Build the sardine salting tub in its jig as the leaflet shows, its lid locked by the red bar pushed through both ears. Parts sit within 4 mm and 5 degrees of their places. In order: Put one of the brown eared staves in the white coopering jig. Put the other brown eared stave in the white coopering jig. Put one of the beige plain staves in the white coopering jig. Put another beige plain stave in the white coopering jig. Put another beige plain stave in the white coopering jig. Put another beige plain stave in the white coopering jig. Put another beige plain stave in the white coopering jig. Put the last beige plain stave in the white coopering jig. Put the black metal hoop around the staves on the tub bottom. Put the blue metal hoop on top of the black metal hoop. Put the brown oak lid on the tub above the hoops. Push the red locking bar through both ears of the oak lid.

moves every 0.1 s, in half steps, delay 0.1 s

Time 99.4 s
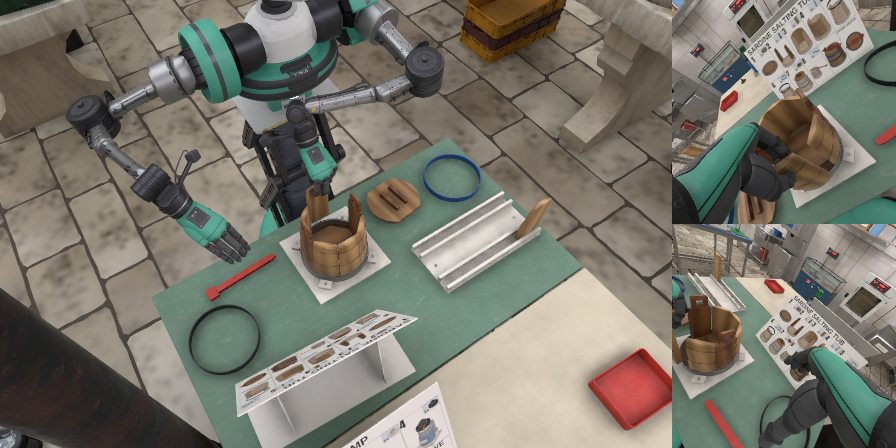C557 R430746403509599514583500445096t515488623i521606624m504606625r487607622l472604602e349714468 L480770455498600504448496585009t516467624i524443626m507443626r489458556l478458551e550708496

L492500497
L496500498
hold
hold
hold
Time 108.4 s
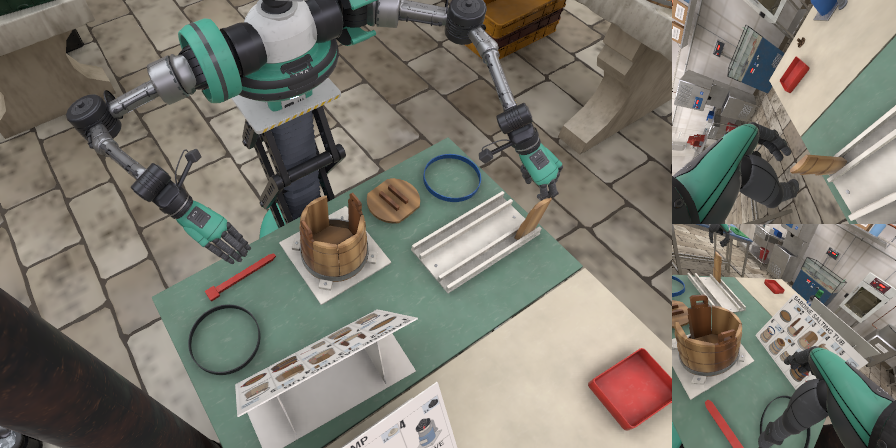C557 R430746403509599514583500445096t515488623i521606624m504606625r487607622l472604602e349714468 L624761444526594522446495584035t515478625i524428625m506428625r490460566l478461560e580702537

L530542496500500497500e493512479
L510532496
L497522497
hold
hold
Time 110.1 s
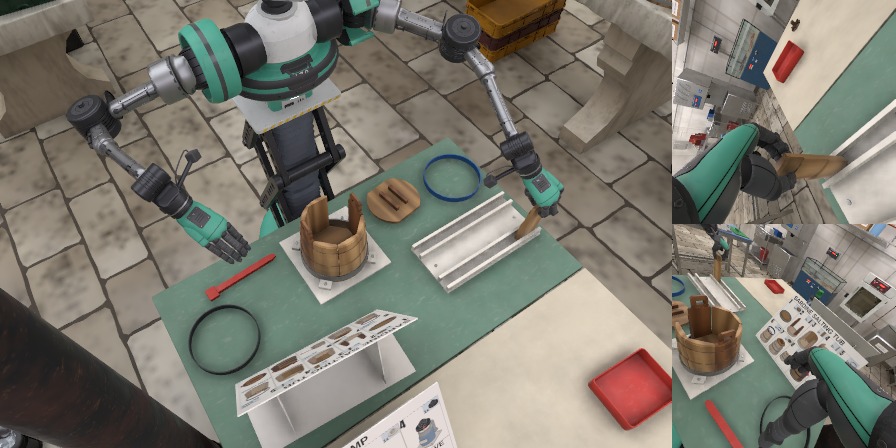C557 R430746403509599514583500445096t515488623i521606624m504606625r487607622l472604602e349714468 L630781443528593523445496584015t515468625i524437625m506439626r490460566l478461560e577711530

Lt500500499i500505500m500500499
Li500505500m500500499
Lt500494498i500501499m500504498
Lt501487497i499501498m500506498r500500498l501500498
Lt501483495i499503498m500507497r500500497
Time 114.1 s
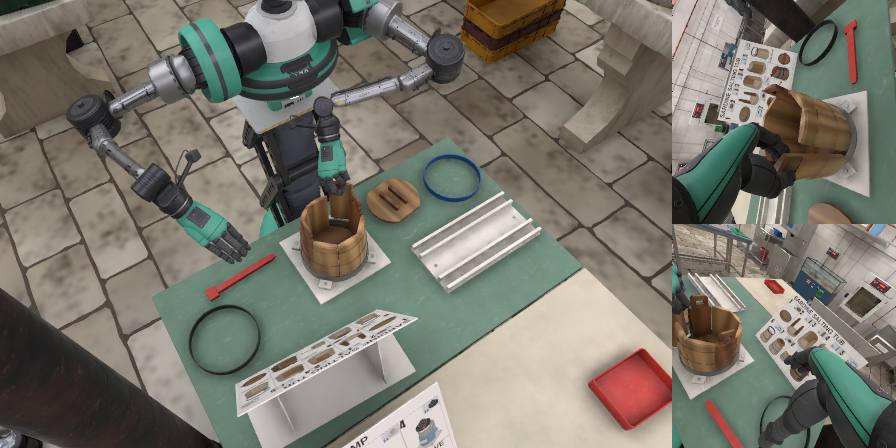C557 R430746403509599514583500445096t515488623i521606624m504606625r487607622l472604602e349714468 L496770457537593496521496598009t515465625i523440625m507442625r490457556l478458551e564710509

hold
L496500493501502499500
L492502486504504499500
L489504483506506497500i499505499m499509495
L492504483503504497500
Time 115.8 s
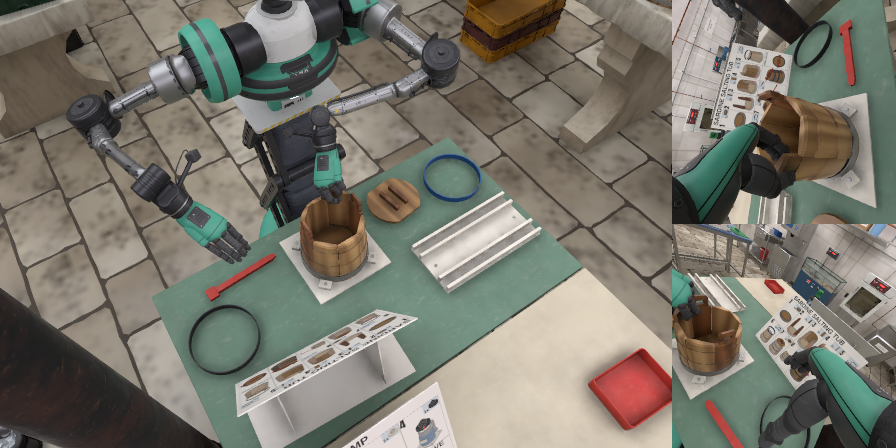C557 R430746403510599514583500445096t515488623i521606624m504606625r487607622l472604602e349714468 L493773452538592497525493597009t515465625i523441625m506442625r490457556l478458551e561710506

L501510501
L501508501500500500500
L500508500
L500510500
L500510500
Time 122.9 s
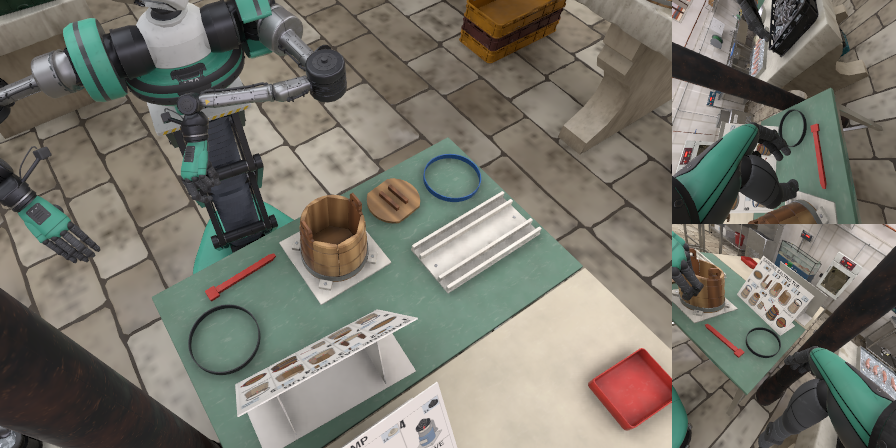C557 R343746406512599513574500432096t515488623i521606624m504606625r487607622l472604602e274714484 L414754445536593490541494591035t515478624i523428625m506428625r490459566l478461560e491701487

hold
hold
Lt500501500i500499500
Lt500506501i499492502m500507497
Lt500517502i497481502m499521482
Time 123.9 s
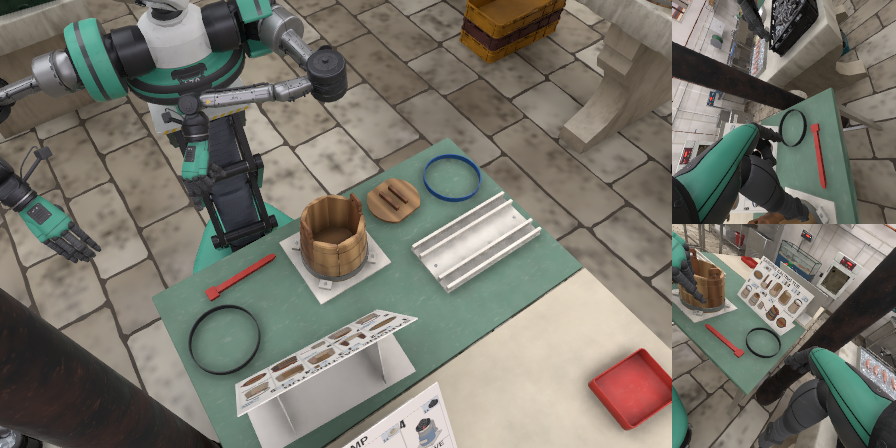C557 R344746406512599513574500432096t515488623i521606624m504606625r487607622l472604602e274714484 L414754445536593490541494591070t515510624i516395624m506456578r490459566l478461560e491701487

hold
Lm500500499
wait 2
Rm500499500
Ri498500500m500488501r500494501l500499500
Ri496500500m500457488r500467498l502482507
Ri495500500m501442464r502439474l505451500
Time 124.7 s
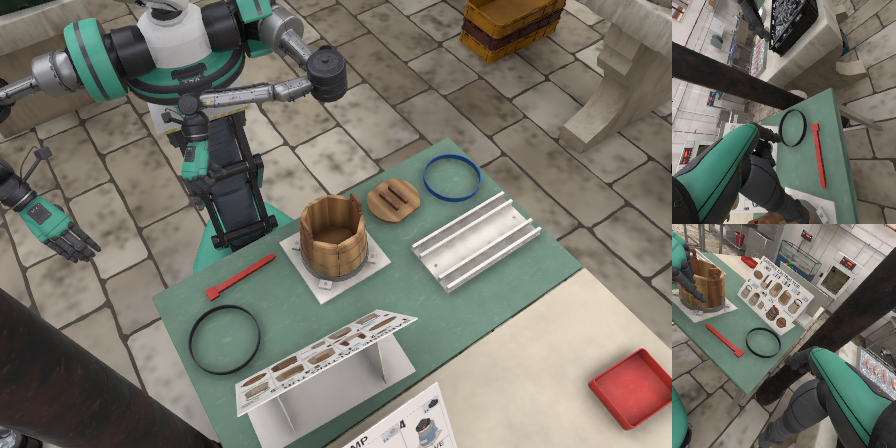C557 R344746406512599513574500432096t515488623i520606624m504598626r487602622l472603603e274714484 L414754445536593490541494591071t515512623i515395624m506456575r490459566l478461560e491701487

Rm502457455r502446453l507438474
Ri498500500m502481466r504471452l505457454
Rm501496486r502495473l503486462
Rm501498493r500499489l501500481
Rm500500495r500500495l501501493
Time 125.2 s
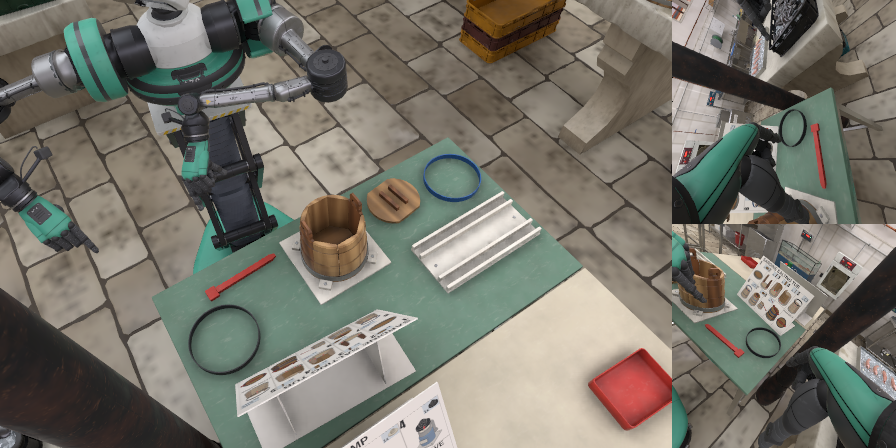C557 R344746406512599513574500432072t515488623i516605624m506544579r490540571l478538567e274714484 L414754445536593490541494591071t515512623i515395624m506456575r490459566l478461560e491701487

hold
Rm500500499
Re504516499
Re507532499
Re510536496
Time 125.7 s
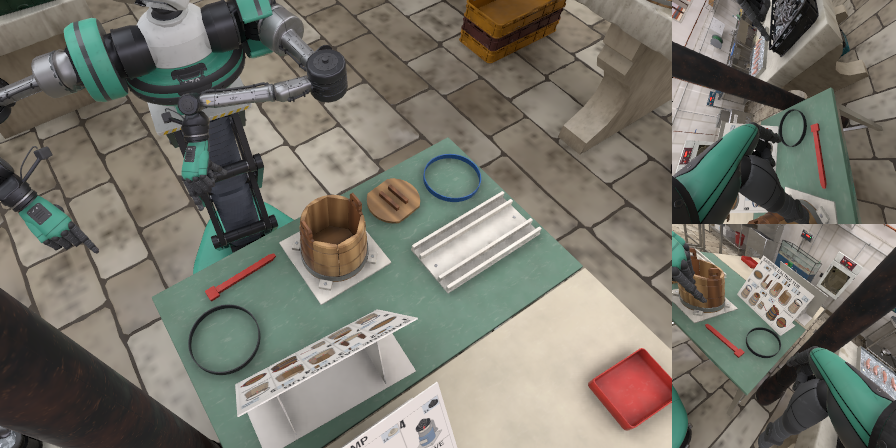C557 R344746406512599513574500432072t515488623i515606624m506544574r490540566l479539560e274715484 L414754445536593490541494591071t515512623i515395624m506456575r490459566l478461560e491701487

Re513538493
Re514540495
R499500501e517542495
R499500501e520546495
R500500500t500502500i500499500e523546492 L501500499t500494501i500502500
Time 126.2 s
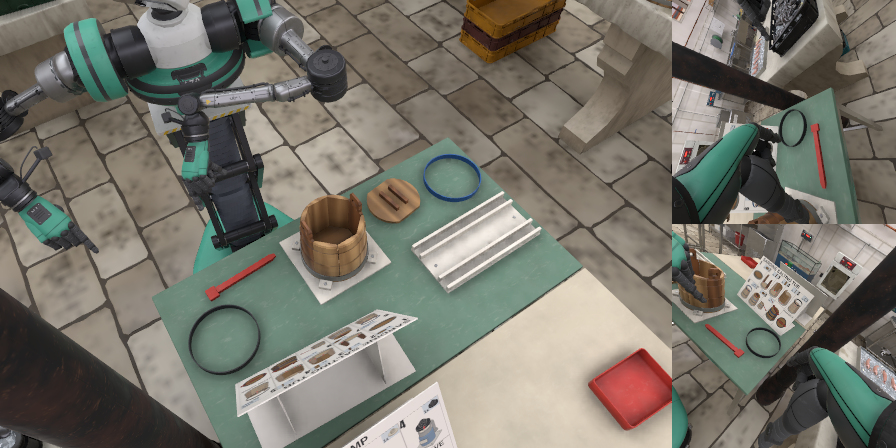C557 R343746406512599513574500432072t515488623i515606624m506543574r490540566l479539560e279727482 L414754445536593490541494591071t515512623i515395624m506456575r490459566l478461560e491701487

R513512485501504499500t500507502i500493502e517526483 L507510482501492504500t500488501i500507501
R528528465501506499500t500512501i500489501 L518522458504482513500t500485501i500512501
R547546444503510497500t500515501i500485501 L530536433505470520500t500487500i500509499
R558556428504514496500i500488500 L540544415505462526500t500494500
R560564424504516496500t500504500i500495500e520474437 L543548406504460527500i500502499
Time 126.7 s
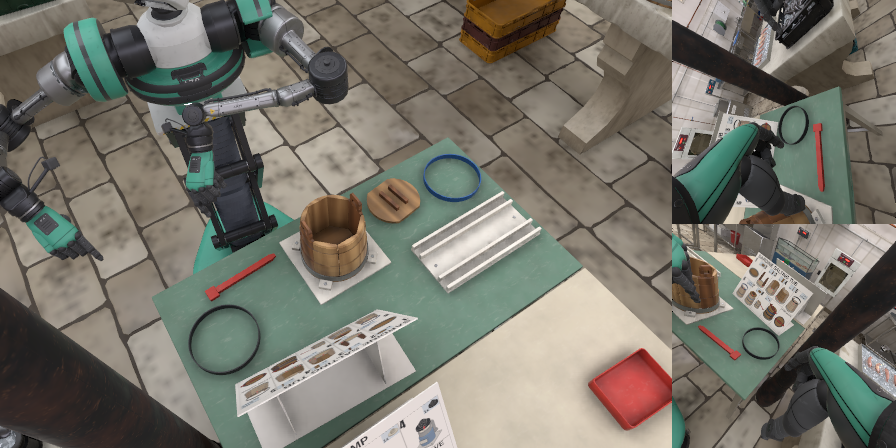C557 R349751400513598514571500430053t515500625i515593625m506543574r490540566l479539560e281728477 L417758438530595496530494595049t515497624i515409626m506456575r490459566l478461560e492705488

R557564423503516494500t500504500i500496500e542522440 L542546405501460527500t500492500i500504501m500500499l500500499
R563566426502516493500t500506500i500494500m500500499r500500499 L538542406498460527500t500497500i500504500l501500500e490530498
R567568428502516493500t500499500i499500500m499500500r500499500 L536542405497458528500t500496500i500506500e485530495
R568570429502516493500t500501500i500498500m499500500r500499500 L538544403492456530500t500502500i500501500e480534494
R569572431502516493500i500502500m500500501r500500501 L538552406491456528500e475542494
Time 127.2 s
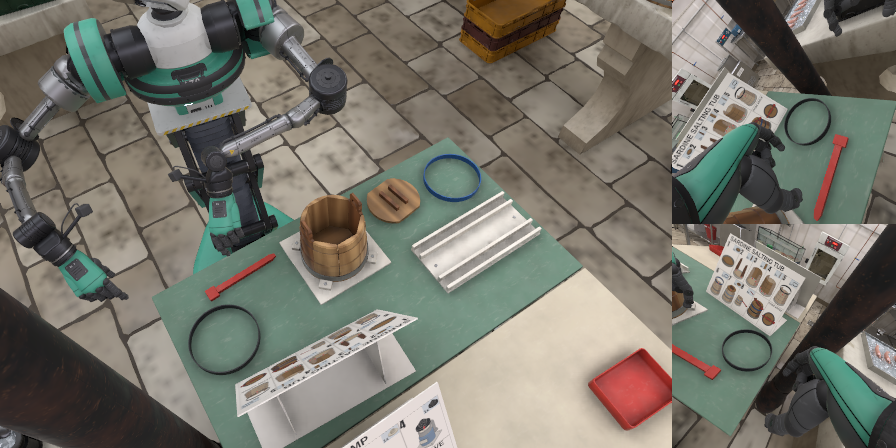C557 R366769380520597516561501421042t515507625i515585626m506543574r490540566l479539560e297735459 L426771411503600505492495600039t515490624i515416625m506456574r490459566l479461559e489716488

R569576434502516493500m501500500r500501500 L534562414489458527500e472544494
R567578436502516493500i500501500 L531570423487458527500e468546495
R562584441502518496500 L528582434484456527500e465552498
R561586442502518496500 L525590445482456525500
R551582454500516494500 L519588462484460521500
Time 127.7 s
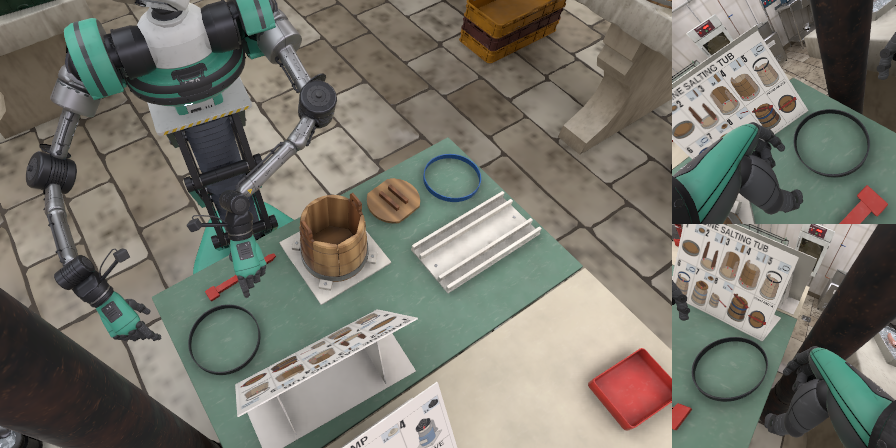C557 R382787365527595516551501414042t515508625i515586625m507543574r490540566l479539560e315743451 L433786392482598494460498591041t515492624i515415626m506456574r490459566l479461559e482725486

R536572471500512494500 L513576476485468517500
R519558485 L506554489490480510500
R506542494499504499500 L500538497493490504500
R499526499 L499520499
L497510500
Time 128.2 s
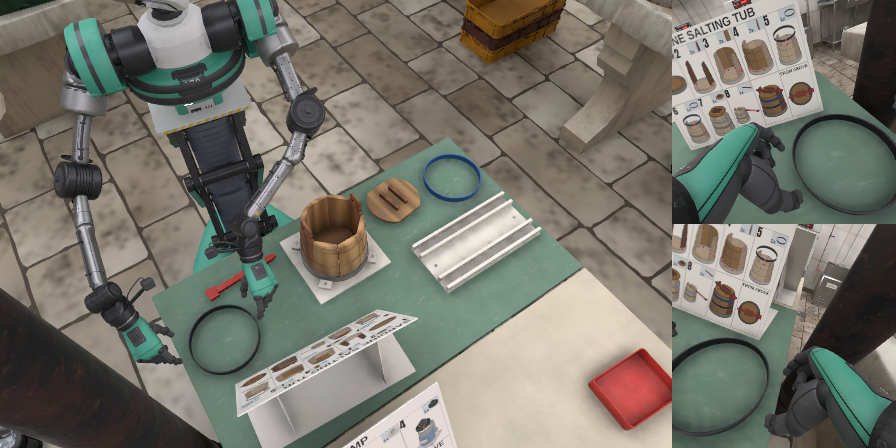C557 R391803357531594516544500410042t515508625i515585625m507543574r490540566l479539560e330746447 L436804385473594480439499580041t515492624i515415626m506456574r490459566l479461559e474735488

hold
hold
hold
hold
R504510502 L501508499
R511520500 L504520496
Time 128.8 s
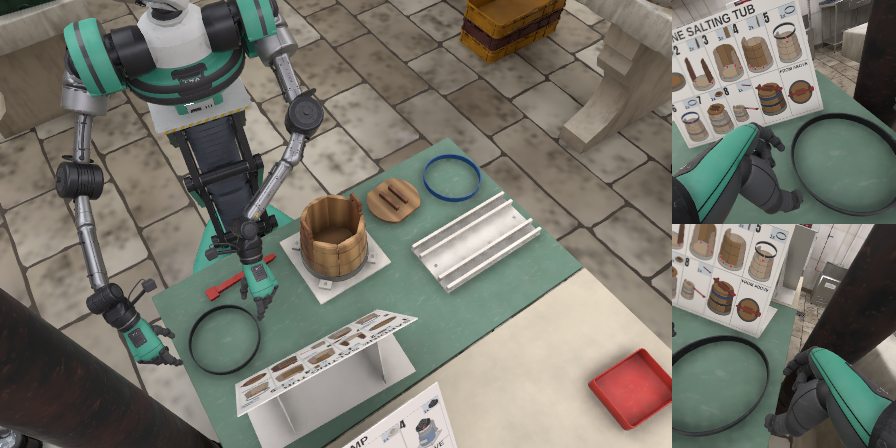C557 R391805357531594515543500410042t515508625i515585625m507543574r490540566l479539560e331746447 L436805385473594479439500579041t515492624i515415626m506456574r490459566l479461559e474736488

R518530502500502500500 L504530493
R521536502 L506536492
R518542502 L502538493
R516540502 L499536493
R511528503499500501500 L494524494
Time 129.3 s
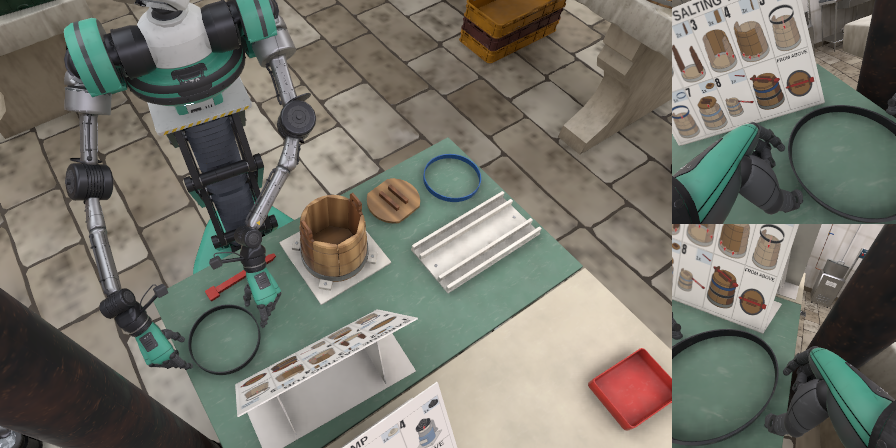C557 R395814358531594515543500410042t515508625i515585625m507543574r490540566l479539560e337747447 L437813383472594479439500579041t515492624i515415626m506456574r490459566l479461559e468739487

R510516504 L493512496
R510506504 L493504496
R508502506 L492502494
hold
Rt501502500i500496500 L494500497500502500500
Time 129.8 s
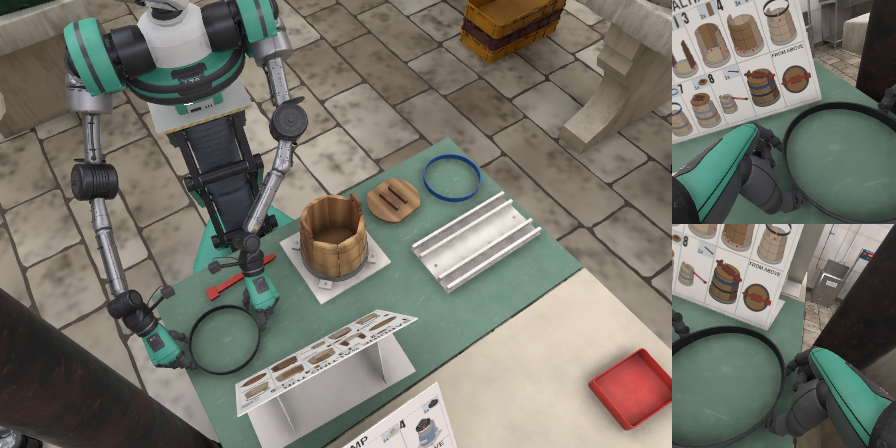C557 R397817359531594514542500409042t514508625i515586625m507543574r490540566l479539560e340747447 L435816382473594479439500579042t514492624i515414626m506456574r490459566l479461559e463739486

Rt501506500i501492500m500500498r500500498l500500498 L496500498
Rt501511500i501488500m500500497r500500497
R504502502t501509500i501491500m500500497r500500497l501500497 L496500498500500500500
R507502504t501506500i501496500m500500497r500500497 L493500496t502500500
R511504506t501502500i501499500m500500497r500500497l501500498 L490500496
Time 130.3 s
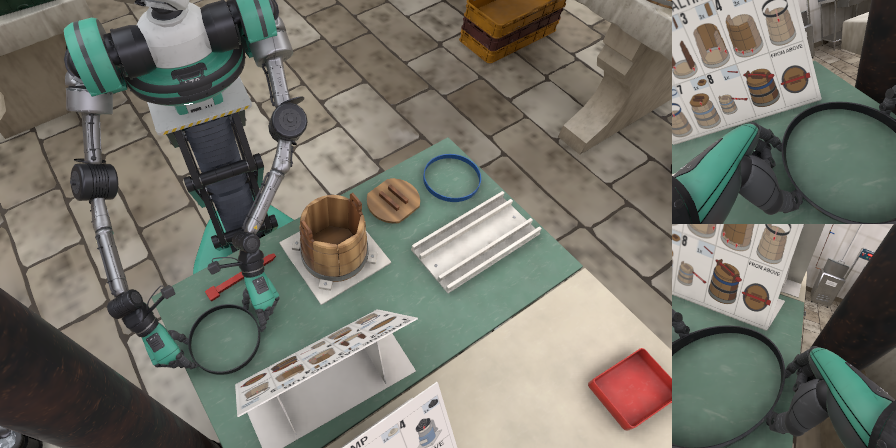C557 R397817358530594514542500409036t514511625i514581626m507544571r490540563l479539557e340747447 L435816382473594480439500579042t514492624i514414625m506456574r490459566l479461559e463739486

R513504507t502501500i501500500m500500497l500500498 L489500494i501501500
Rt502500500i501500500r500501499l500501499 L487500495t503499501
R513504507t503499500i502501500m500500501 L486500494t504499501i502502500
Rr500500501l500500501
Rt503498500m500500503r500500502l500499502 Lt503496500i502504500
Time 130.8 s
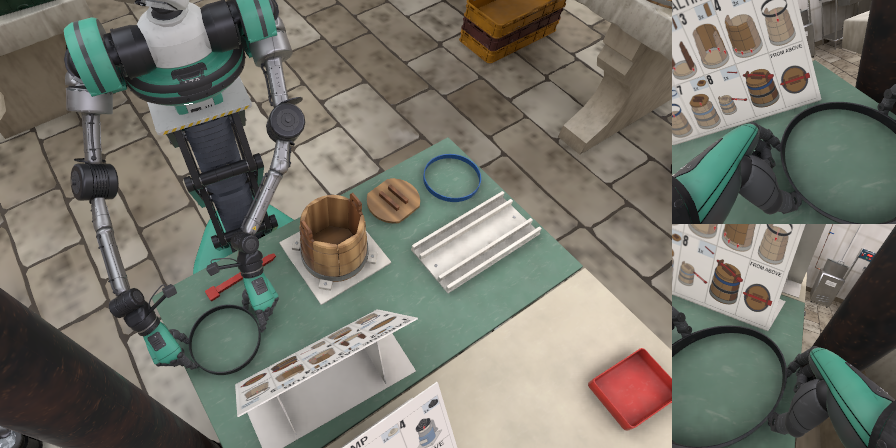C557 R398817359530594514542500409038t512511624i513585625m507543569r490541561l479540555e340747447 L435816382474594480439500579043t512493624i513413625m506456574r490459566l479461559e461739485

R511504506i502499500 L485500495t503491500i502509500m500500498r500500498l500499498
Rm500500502r500500502l500500502 Lt503486499i503514500m500500497r500500497l500500497
Lm500500497
Rm500500501 Lt503489500i503512500m500500497r500500497l501500497
Rr500500501 Lt504494500i503508500m500500497r500500497
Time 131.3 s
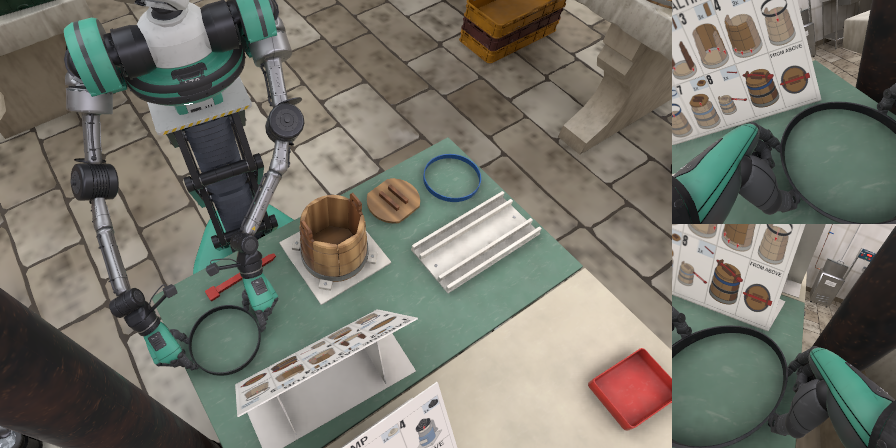C557 R398817359530594514542500409039t511511624i512586625m507543572r491541564l479540558e340748447 L435816381474594480438500579039t511490624i512415625m506456570r490460563l479461556e461739485

R511502506m500500501 L487498495t504497500i503505500m500500497l501499498
R511490506l500500501 L487488495t504498500i503504500m500500497r500499498l500499499
R510474507i503498501 L487472495t504499501i503503501m500500499r500499499
R513450507 L487448498m500500502r500500501l500500501
R515434510 L491430503t504499501i503503501m500500503r500500502l500500502
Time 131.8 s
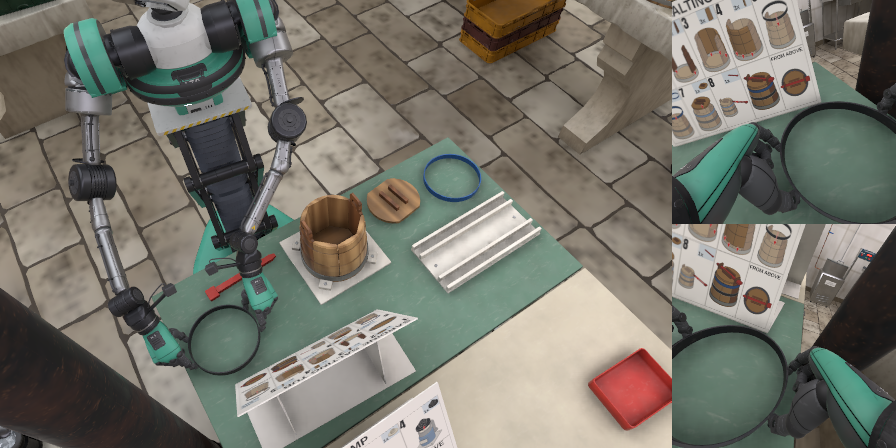C557 R398814359530594514542500409041t512510624i512588625m507543573r491541565l478540559e338748448 L435813381474594480438500579041t511490624i512413625m506456567r490459560l479460554e462739485

R526420522i503495501 L503418511t504500500m500500503r500500502l500500502
R539416532t504503500i503493500m500500499r499500499l501500499 L518412522t504496500i503507500e573472516
R550414541t504505500i503491500m500500497r499500497l501500498 L528412532t504491500i503512500m500500499r500500499l500500499e580470523
R556416544t503507500i503490500 L532412536t504489500i503513500m500500497r500500497l500499498e579470530
R558418547t503505501i503492501m500500497r500500497l500500498 L533416538t504493500i503509500e571470531
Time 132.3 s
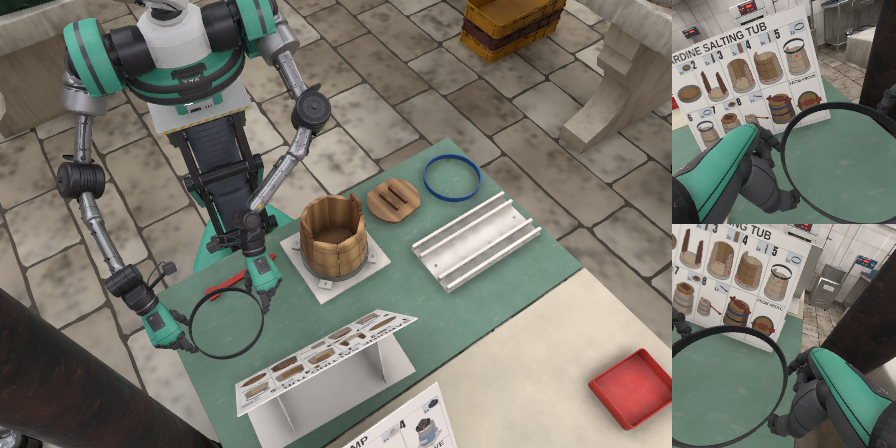C557 R404794364530594513541499409041t512510624i512587625m507544571r490540563l479540557e331748449 L441794387474594479438500579039t511489624i512414625m506456569r490459562l478460555e479733489

R557418548t504503501i503494501m500500497l500500498 L535414536t504497500i503506500m500500497r500500497l501499498
R557418548t504502501i503495501m500500498r500501499 L533416538t505499500i503504500r500499499
R558418549t504503500i503493501m499500500 L533416538t505500500i503504500m500499500r500499500l501501500
R560420551t504508499i503489500 L536418540t505501500i503503500m500500502r500500502l500501502
R560420554t505514499i504482500m500501499r500501498l500501499 L537418542i503503501m500500503r500501503e550462538
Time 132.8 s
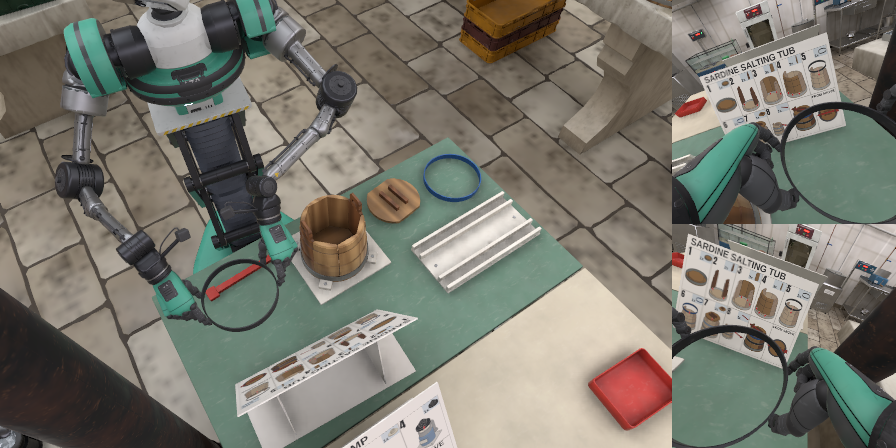C557 R416774374530594513541499409041t511510624i512588625m506544568r490541561l479540555e330747448 L453774397474594479438500579039t511489624i512414625m506456567r490458559l479459554e495726498

R560422554t505517499i504479499m501500497l501501498 L537420545i503502501m500501503l500501502
R561424555t505510500i504485500r500501497 L537422545t505501501m500500503r500500502l500501502
R564426561t505503500i503492500m500500497l500501498 L537426548r500500502
R565430565t506500500i503496500r500501498 L540430550m500500502l501500502
R566436569t505498500i502498500m500501499 L541436558t506498500i503505500r500500502
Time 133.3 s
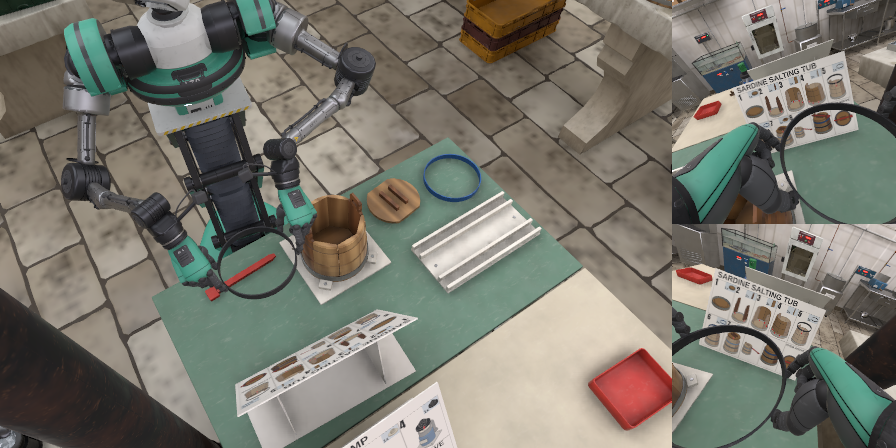C557 R428756386530594513541500409032t510516624i513582625m507544565r490542558l478541553e336744445 L465755409474594479438500579041t509491624i512413625m506456571r490459563l478461557e508718510

R569442572t505497501i502499500m500500501r500500501l501499501 L544440560t506494500i503509500m500500499r499500500l501500500
R570454577501496499500t506496501m500500503r500499503l501499502 L547450563t506489500i504514500m500500497r500500497l500500498e532468574
R573464579i503499500m500499504r500499503l501499503 L549464566t505491500i503512500
R579478580t505497500m500500504r500499503l500499503 L554480568t505495500i503509501m500500497r500500497l500500498
R582492577i503498500m500500504r500499503 L558494566t505498500i503507501m500500497r500500497l501499498
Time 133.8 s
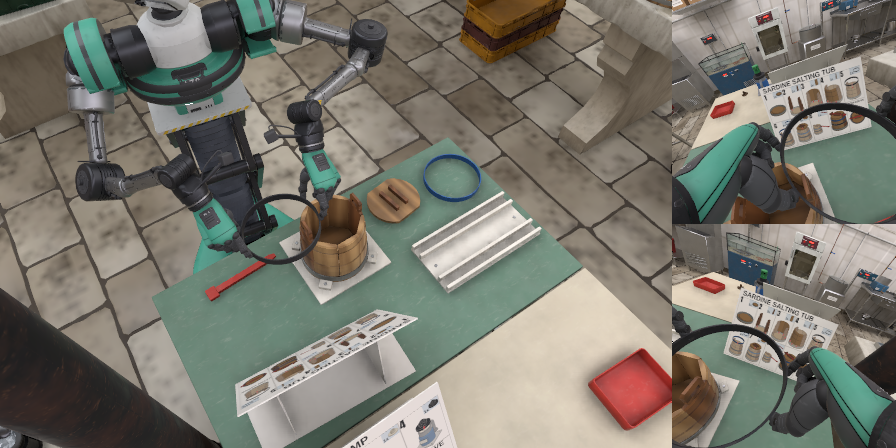C557 R443745402530594513541500409038t510512624i512586625m506544567r490542560l479540555e347742443 L480744425474594479438500579038t510488624i512413625m506456569r490459561l479461556e516710528

R585508574l500500502e552498505 L562508562t505499500i503506500r500499498l500499498
R585520571m500500502r500500502e542488498 L562522559t505500500i503506500m500499500r500499500l500499500
R583532567i503497501m500500502r500500502l501500502e544490502 L561532555t505500500i503505500m500500502r500500502l500500501
R579534563t505499501 L558534552t505501501i503504501m500500503r500500503l500501502
R565534554 L546534542m500501503l500501502
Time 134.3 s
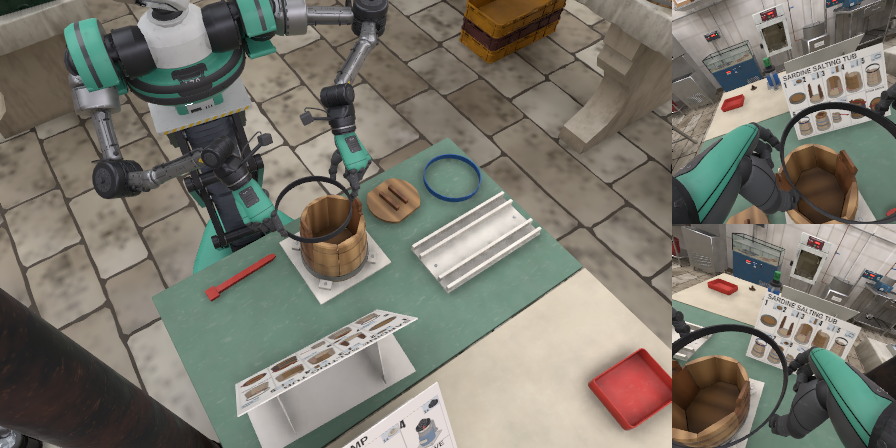C557 R464751419530594514541500409041t510510624i512587625m506544572r490541564l479540558e361741445 L501749442474594479438500579040t511489624i512412624m506456568r490459561l479460555e518705555

R551532542 L532534530i503504501m500500503r500500502l500500502
R532528528t505503500i503494500 L512530516t504498500i503506501
R517524515t504508500i503489500m500500498r500500498l500500499 L496524504t503494500i503510501
R507514510t505514499i504484500m500500497r500500497l500500498 L489514497t504490499i504515500m500500497r499500498l501500498
Rt505512499i504486500m500500497 L487506495t504488499i504517500r499500497l501499498
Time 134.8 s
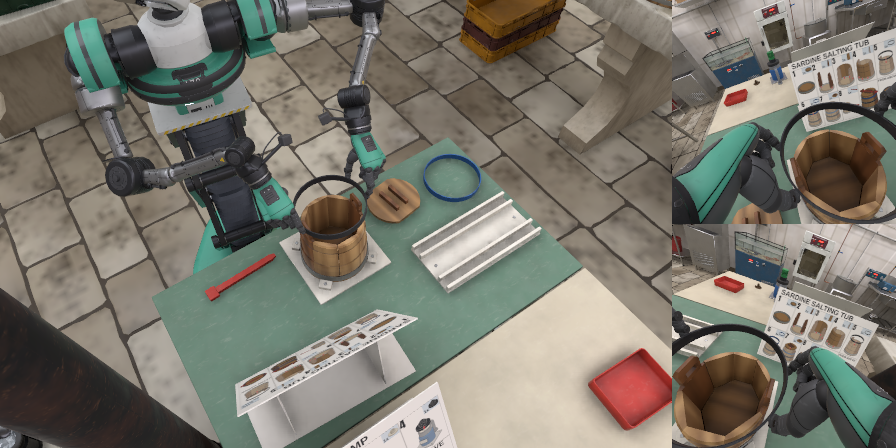C557 R470758424530594514541500409040t510510624i512587625m506544571r490541563l479540558e365743448 L507756447474594480438500579040t512489624i512412625m506456571r490459563l478460557e517703561

Rt505507500i503490500m500500497r500500497l501500498 Lt504490500i504515500m500500497l501499498
R510496510t505502500i503494500m500500497r500500497l501501498 Lt504495500i503510500m500500497r500499497l500499498
Rt506500500i503496500m500500497l500500498 Lt505498500i503507500m500500497l500500498
Rt506499501i503497501m500500499r499501499l500501499 Lt505500500i503505500m500499498l500500498
Rt506498501i503498501m500500501r499501501 Lt505501500i503503500m500500501l501500500
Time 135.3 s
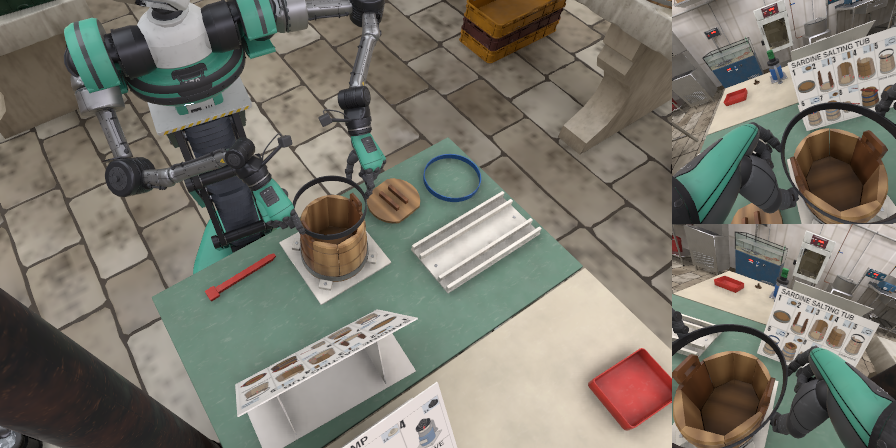C557 R470758424530594514542500409037t509512624i512585625m506544566r490541559l479540554e365744448 L507757447474594480438500579037t511488624i512414625m506456565r490458558l478459553e517704561

R510496510501498501500m500500503r500500502l500500501 L486502497500502503500t505502501m500500503r500500502l501501502
R511500512503498503500t506498500i503498500m500500503r500500503l500499502 L490506498501502507500i503503501m500501503r500501503l500501503
R514500512504496504500m500500503r500499503l500499503 L493510498i503503501m500500503r500501503l500501503
R514502512504496504500i503498500m500500503 L494510497501504507500t504501500m500500503r500501503
R511510509t505499501r500500502 L490516496t504499500i503505500l501500502
R508522509l501500501 L487526495t504495500i503509500m500500501r500500501l501500500
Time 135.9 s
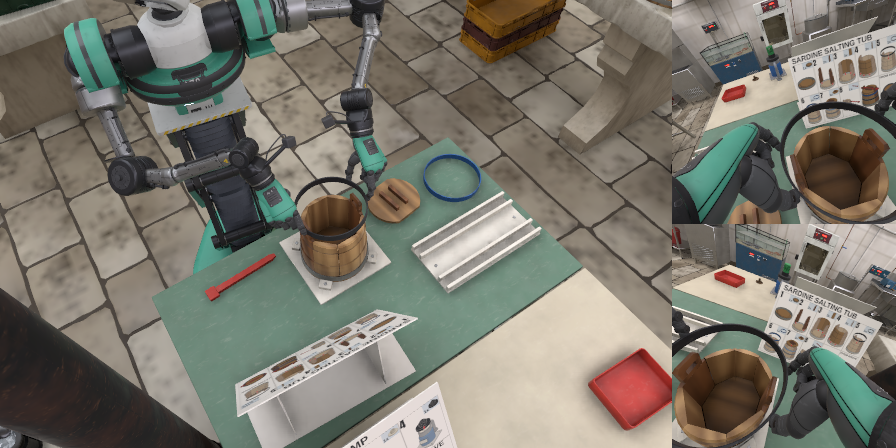C557 R471759424526595516542503409041t510510624i512587625m506544571r490540563l478540557e367742448 L508759447471594481438497578040t511490624i512412625m506456570r490459562l478460556e517704560

R505540509m500500501r500500501 L486542497t504493500i503511500m500500497r500500497l500499498
R505554509 L486556497t504495500i503509501
R505564509t505504500i503494501 L486562497t504497500i503507501m500500497l500500498
R508560509t505508500i503489501m500500497r500500498l500500498e491516511 L487562498t504499500i503506501r500499499
R508542509t505509499i503488500r500500497 L487544495t503500500i503505500m500500501r500499500l501500500
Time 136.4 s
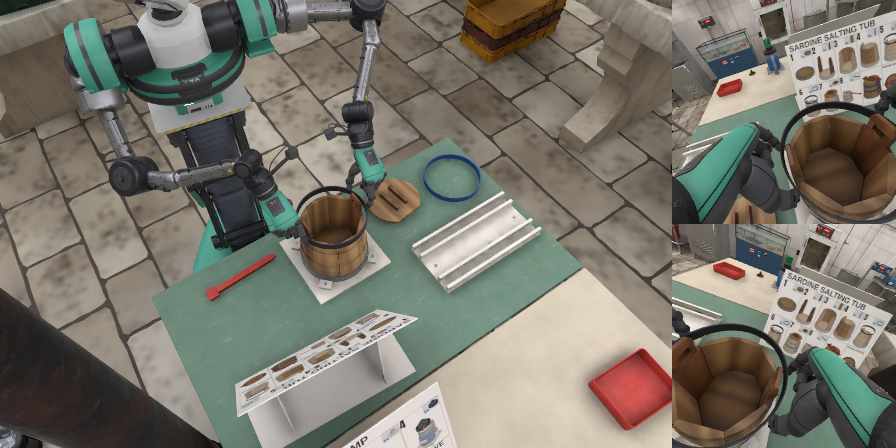C557 R471770424526595516542504409041t510510624i512587625m506544572r490541564l479540558e366746451 L508770447470594482438496579040t512489624i512413625m506456568r490460560l478460555e518706559

R507522507t505507500i503489500m500500497l501500498 L487524495r500500501l501500501
R507508507t505506500i503491500m500500497r500500497l501501498 L487508495t503499500m500500502r500500502
Rt505503500i503494500m500500497l500501498 Li503505501l500500501
Rt505501500i503496500r500501498 L487498495t504500500m500500501l500500501
Rt505500500 Li503504501m500500501r500500501
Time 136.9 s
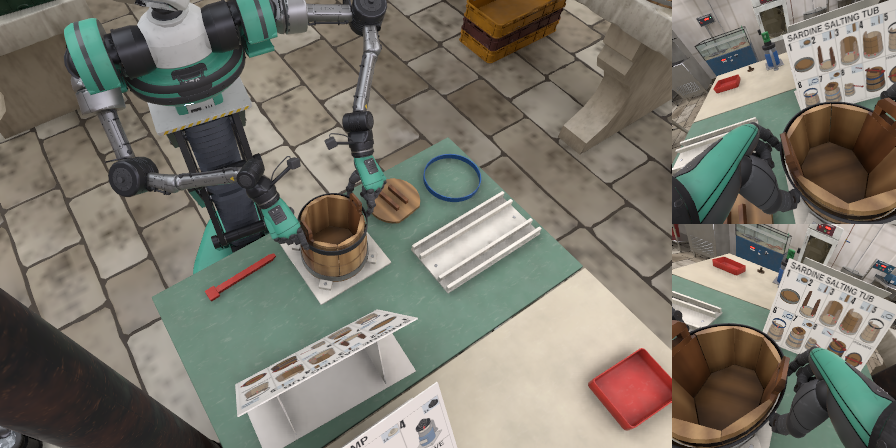C557 R471777424526595516542504409039t510511624i512585625m506544567r490541560l479540555e364748452 L508777447470594482438496578040t511490624i512412625m506456569r490459561l479460555e518708557

Ri503497501m500500502r500500501l500500501 Lm500500502r500500502l500501502
Rt505500501m500500503r500500502 Li503505501
Ri503498501m500500504r500500503l501499502 Lt503498501i503506501
R507498510t505499500r500500503l501499502 L486498497t503497500i503507500m500500499r500500499l501499499
R507502510m500500502l501499502 L486502497t503494500i503510500m500500497r500500497l501499498
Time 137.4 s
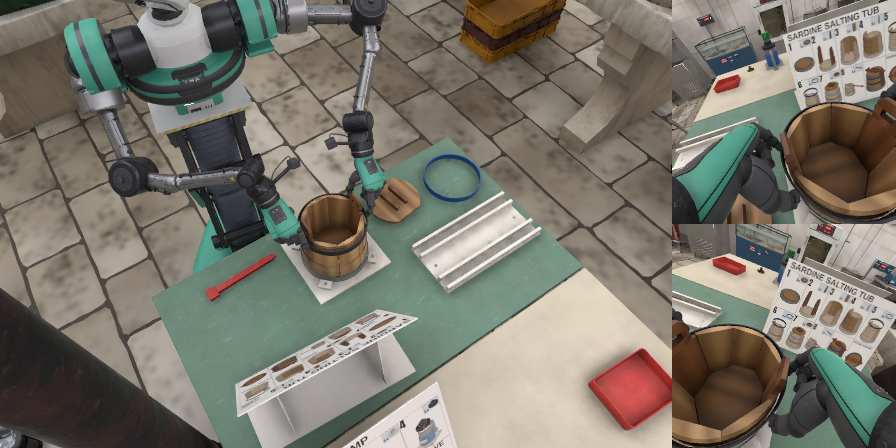C557 R471777424526595516542504409040t510510624i512586625m506544570r490541562l479540556e364748452 L508777447470594482438496578041t512490624i512412625m506456571r490459564l478461558e518708557

R507508510t505502500i503495500l500500501 L487508495t504490500i504514500l501499498
R507514507m500500499r500500499 L487516495t503493500i503511500m500500497r500500497l500500498
R507530507t505502501i503496500l500500499 L487532495t504496500i503508500m500500497r500500497l500500498
R507546507t505501501 L485548495t504499500i503506500r499499498l500500498
R507554510t505500501i503498501 L487556495t504500500i503505500m500500499r499499500l500500499
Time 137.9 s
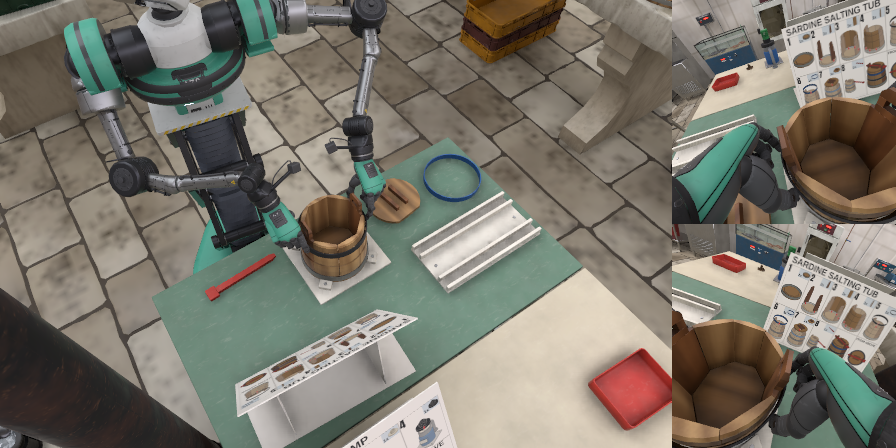C557 R471784424526595516542504409040t510510624i512586625m506544570r490541562l479539557e364750453 L508784447470594482438496579038t511488624i512414625m506456566r490459559l479460554e517711556

R508552509m500500501r500500501l500500501 L486554497t504500501i503504501m500500502r500500501l500500501
R508536509 L487538495t504501501i503503501m500500503r500500502l500500502
R508520509t505502500i503495500 L487520495m500500504r500501503l501500502
R508508509t505507500i503491500r500500499l501500499 L487508495t503501500l501501502
R508506509t505512499i503486499m500500497r500500497l501501498 L487506495t503498500i503506501e502498493
